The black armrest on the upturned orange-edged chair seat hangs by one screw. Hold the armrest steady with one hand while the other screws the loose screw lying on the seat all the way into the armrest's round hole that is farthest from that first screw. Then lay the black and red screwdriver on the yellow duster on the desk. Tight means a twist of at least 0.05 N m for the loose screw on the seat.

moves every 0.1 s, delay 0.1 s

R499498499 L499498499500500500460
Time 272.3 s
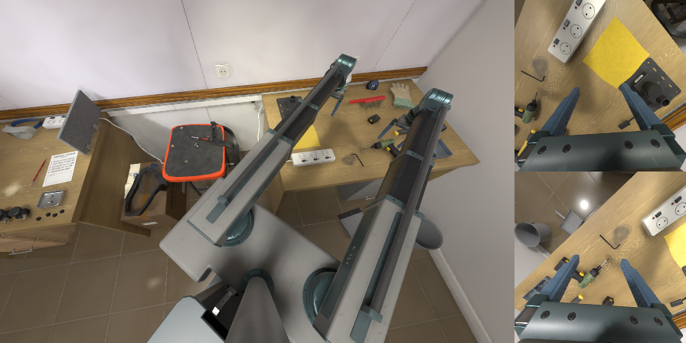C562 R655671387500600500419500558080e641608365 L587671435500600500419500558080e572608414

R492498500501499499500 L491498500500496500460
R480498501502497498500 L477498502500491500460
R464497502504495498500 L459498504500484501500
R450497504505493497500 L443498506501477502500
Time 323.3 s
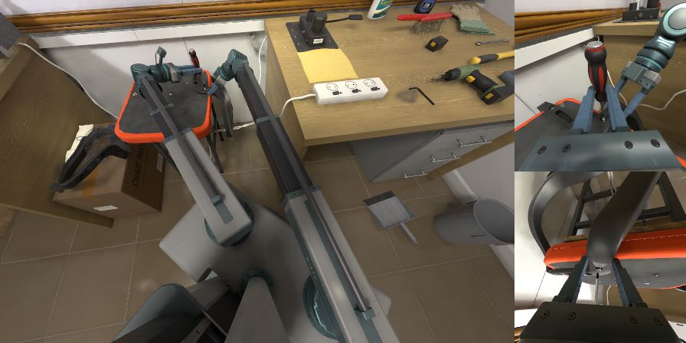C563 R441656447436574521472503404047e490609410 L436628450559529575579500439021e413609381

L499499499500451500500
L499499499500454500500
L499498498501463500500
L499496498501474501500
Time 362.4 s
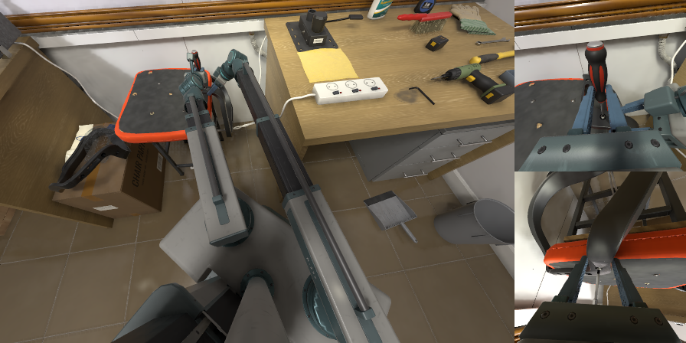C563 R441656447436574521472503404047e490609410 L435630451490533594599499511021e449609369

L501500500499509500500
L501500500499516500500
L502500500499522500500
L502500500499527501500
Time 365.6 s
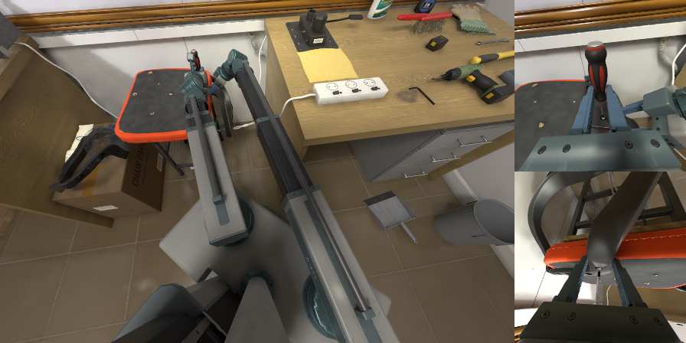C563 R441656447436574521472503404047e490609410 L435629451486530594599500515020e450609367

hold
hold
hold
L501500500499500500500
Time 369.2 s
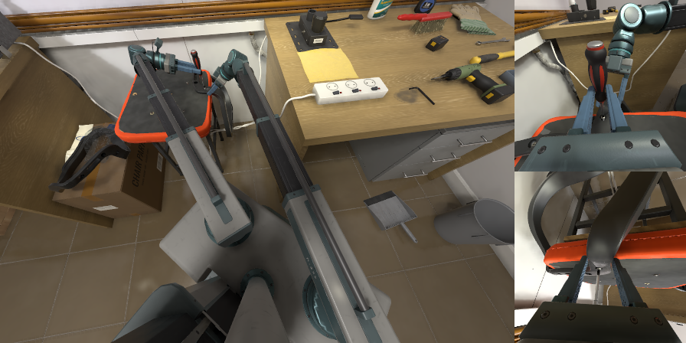C563 R441656447436574521472503404047e490609410 L437629450594531513514500401020e391609420

L500494501501469499500
L501496501500458500500
L500497501500451500500
L499497501500449500500
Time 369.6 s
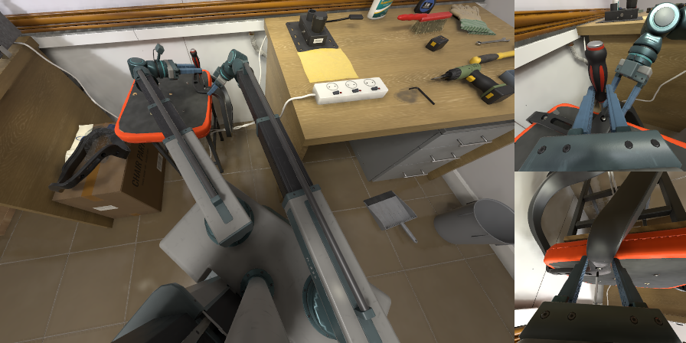C563 R441656447436574521472503404047e490609410 L437629450578530556558500419020e399609399

L498498500500449500500
L498499500499452500500
L498499499499454500500
L498497499500463501500
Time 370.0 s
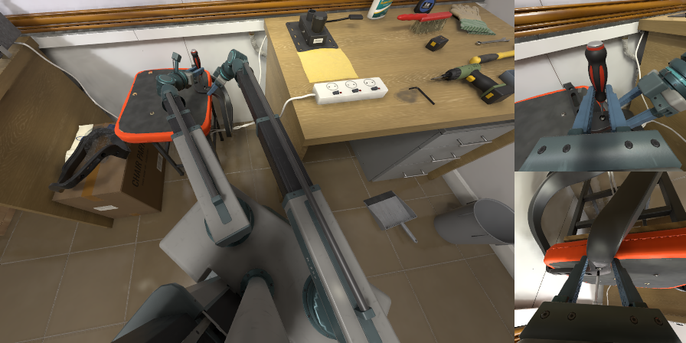C563 R441656447436574521472503404047e490609410 L436629451521531593598499478020e429609372

L499495498501474501500
L499497499501481500500
L500498500500486500500
L500498501500490500500
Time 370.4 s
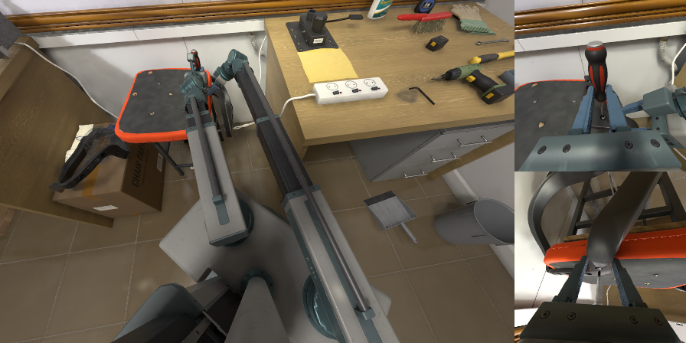C563 R441656447436574521472503404047e490609410 L435629451486531594599500515020e450609367

hold
hold
hold
L500500500499500500500
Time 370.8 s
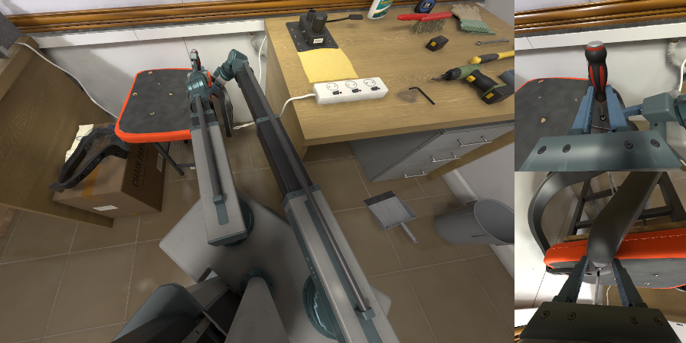C563 R441656447436574521472503404047e490609410 L435629451480531593598500521020e454609368

L500501500
L501500500499500500500
L501500500499501500500
L501499500499502500500
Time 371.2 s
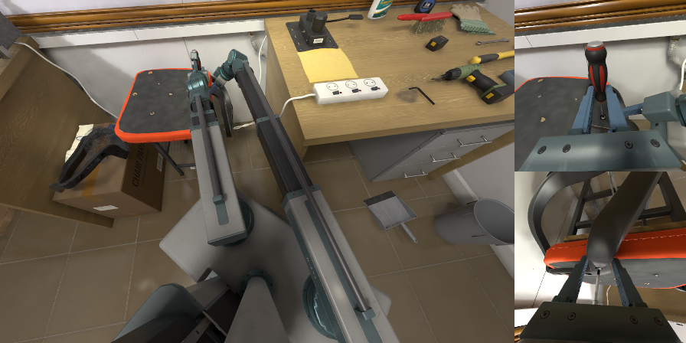C563 R441656447436574521472503404047e490609410 L435630451480532593598500521020e454609369

L500499500500504500500
L500499500499506499500
L500499500499507499500
L501499499500505500500
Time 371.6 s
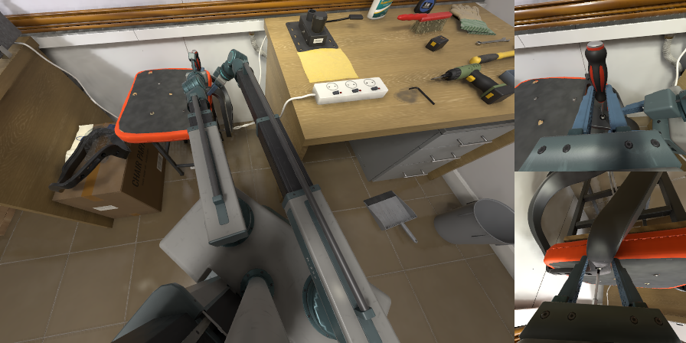C563 R441656447436574521472503404047e490609410 L435630452487533594599499514020e451609369

hold
hold
L501499500499505500500
L501500500499510500500
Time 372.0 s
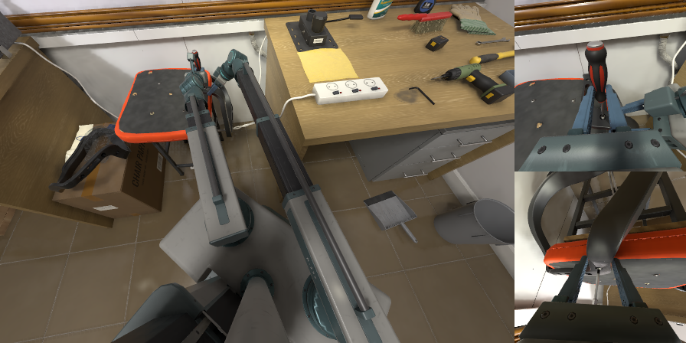C563 R441656447436574521472503404047e489609410 L435630452492533594600500509020e448609369

L501500500499516500500
L502500500499522500500
L502500500499527501500
L503500499500530501500
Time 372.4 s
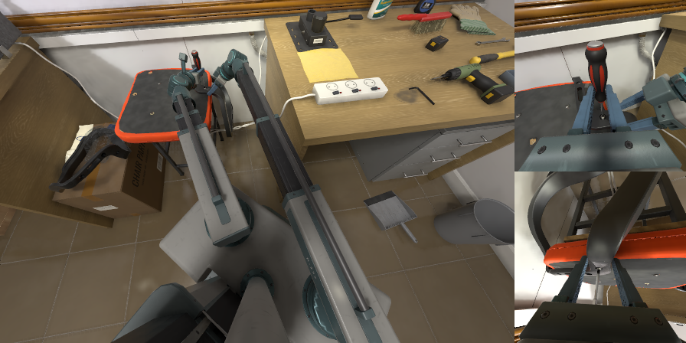C563 R441656447436574521472503404047e489609410 L436630452516533593599499484020e439609370

L502499499500530501500
L502499499500531501500
L502499498500531501500
L502499498500531501500
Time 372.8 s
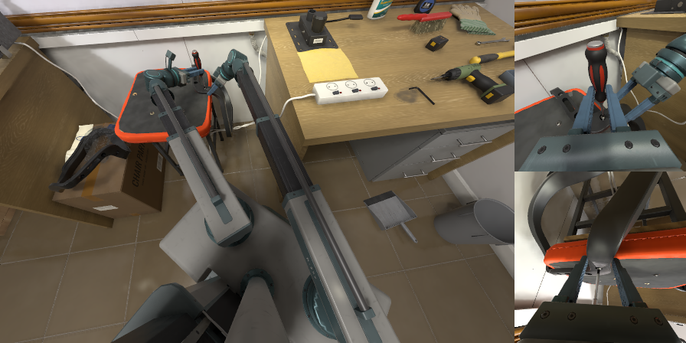C563 R441656447436574521472503404047e490609410 L437630451555533577582499442020e418609379

L502499498500531501500
L501499498500531501500
L501499497500531501500
L500499497501530501500
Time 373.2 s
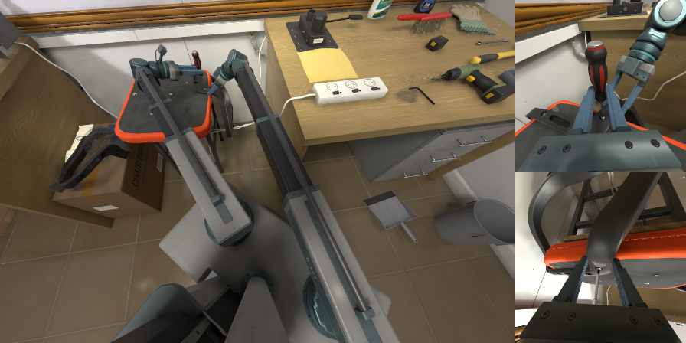C563 R441656447436574521472503404047e490609410 L437630450583533545548500412020e401609398

L500498498501527501500
L500498498500522501500
L499498499500513501500
L499497499501505500500
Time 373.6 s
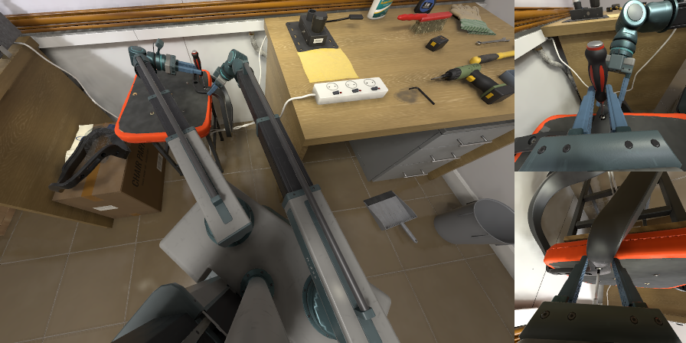C563 R441656447436574521472503404047e490609410 L437630450594533513514500401020e392609418

L498494499501500499500
L498492500501495498500
L498493500501483498500
L500495500500469499500
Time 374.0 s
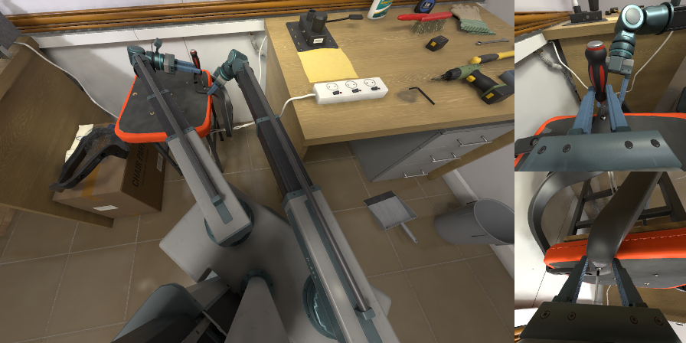C563 R441656447436574521472503404047e490609410 L437629450594530517518500402020e391609419

L500496501500458500500
L500497501500451500500
L499498501500449500500
L499498501500449500500
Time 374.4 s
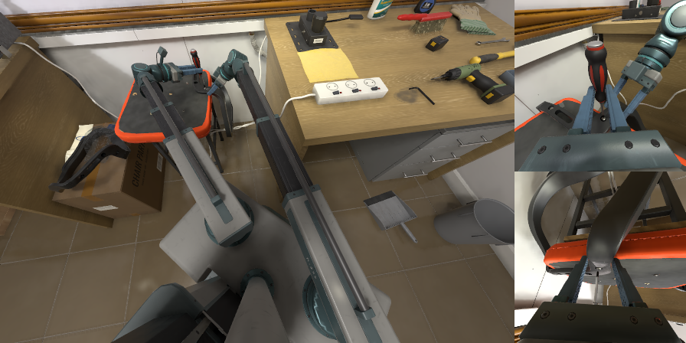C563 R441656447436574521472503404047e490609410 L436629451566530569573500431020e405609390

L498498500500452500500
L498499499499456500500
L498498499500464500500
L499496499501473501500
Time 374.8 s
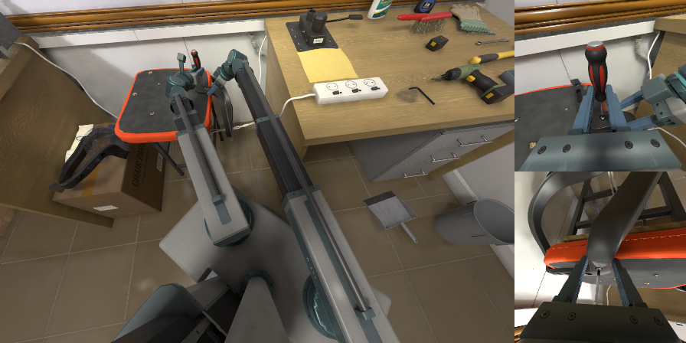C563 R441656447436574521472503404047e490609410 L436629451508531595600499491020e437609369

L499497499501480501500
L500498500500486500500
L500499500500490500500
hold
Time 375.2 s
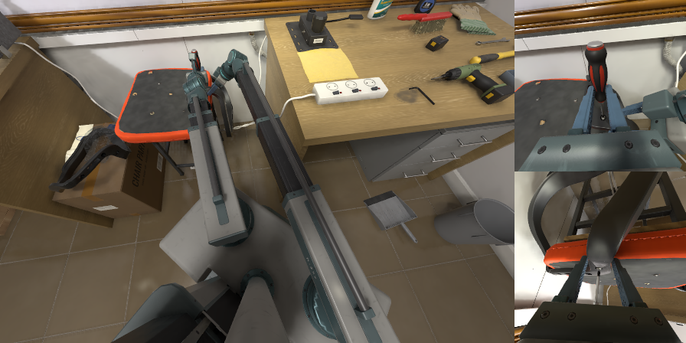C563 R441656447436574521472503404047e490609410 L435629451483531594598500518020e452609368

hold
hold
L500498500
L500499501500500500500
L500499501499500499500
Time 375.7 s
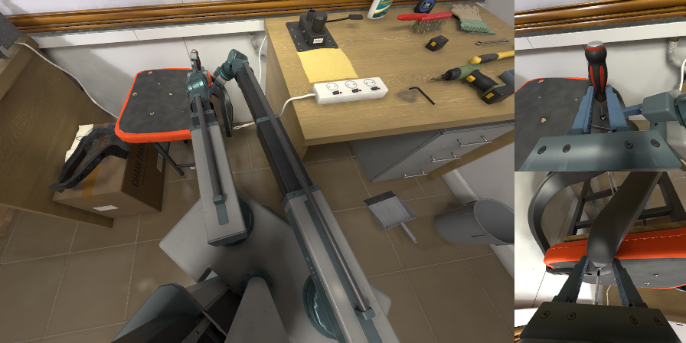C563 R441656447436574521472503404047e490609410 L435629451480531593598500521020e454609368

L501500500
L501500500499500500500
L500500500499501500500
L500500500499502500500
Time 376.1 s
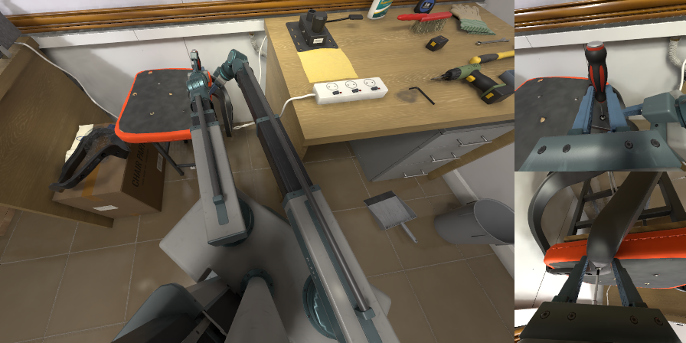C563 R441656447436574521472503404047e490609410 L435629452480532593598500521020e454609369

L500501500499504500500
L501501500498506500500
L501502500498508500500
hold
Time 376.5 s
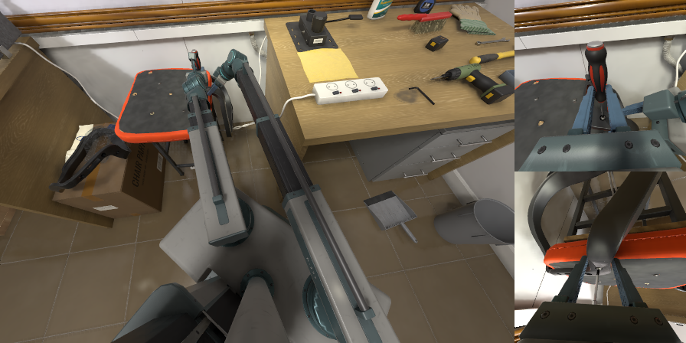C563 R441656447436574521472503404047e489609410 L435630452486532594599499514020e452609369

hold
L500502500498501500500
hold
hold
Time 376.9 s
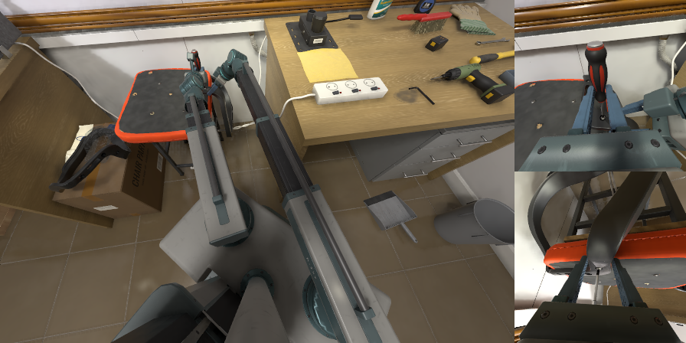C563 R441656451436574521473503404047e489610414 L435630455489532594599499512020e450610372

L500499499500500500500
L500497497501499500500
L500497497501494500500
L500497499500490501500
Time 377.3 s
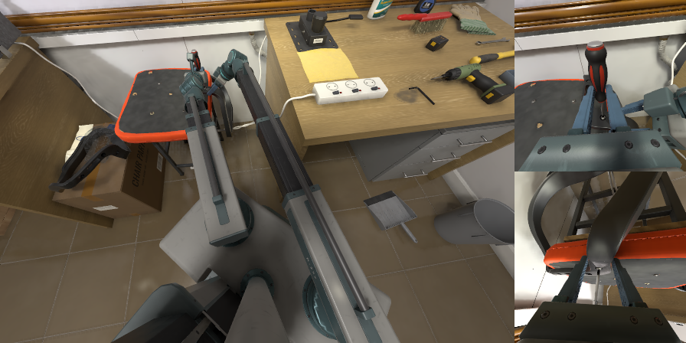C563 R441656447436574521472503404047e490609410 L435629451486531594599499515020e451609368

L500497500500492501500
hold
L500498499
L501499500
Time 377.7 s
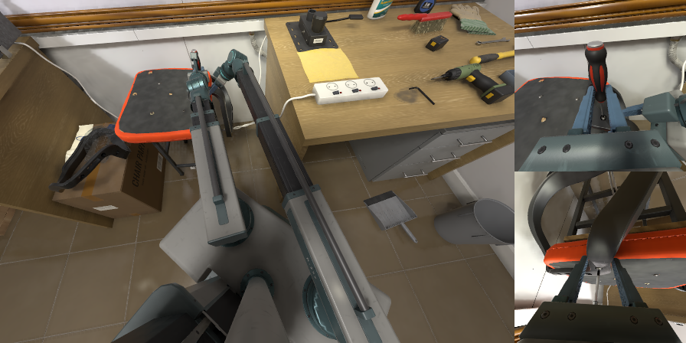C563 R441656447436574521472503404047e490609410 L435629451480531593598500522020e454609369

L501500500499501499500
L500500500
L500500500499502500500
L500499500499504500500
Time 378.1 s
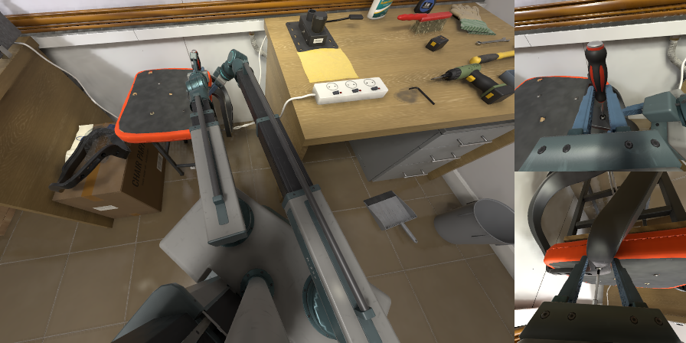C563 R441656447436574521472503404047e490609410 L435630451481532593598499520020e454609369

L500499499499506500500
L501499499499507500500
L501499500499505500500
hold
